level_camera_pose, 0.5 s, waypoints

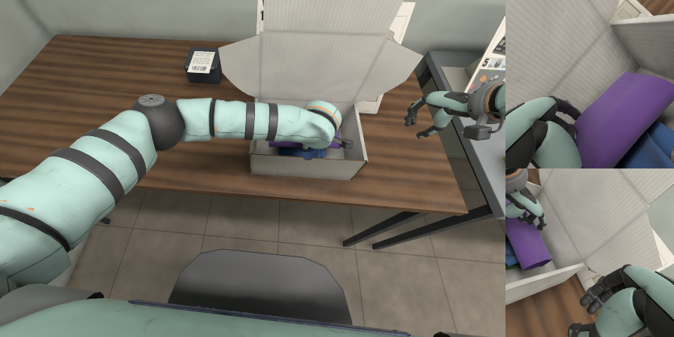R 353 380 303, 0 100 0, -29 0 96, 22, tips 13 22 104, 18 57 105, 4 57 105. L 138 500 365, -1 100 2, -10 2 -100, 43, tips 14 -5 97, 12 -84 100, 6 -37 53. Base. Head 6 54. Camera 568, -1 88 47, 100 1 0
R588595326500600500471500596022t500500500i500500500m500500500 L534625341499600502490502400043t500500500i500500500m500500500 B500500500 E500500

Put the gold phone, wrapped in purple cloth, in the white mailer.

Rm500501499 L535630345500600501490501400029t499491498i501517501
